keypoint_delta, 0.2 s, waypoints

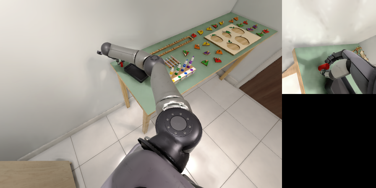R -143 546 599, 0 100 0, 49 0 87, 20, tips 13 23 105, 20 57 105, 6 55 105, -8 34 56. Base. Head -48 58. Camera 580, 0 85 52, 100 0 0

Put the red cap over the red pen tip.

R500500500504500508495500492t500505500i500496501m500495500r500500500 B500500500 E500500
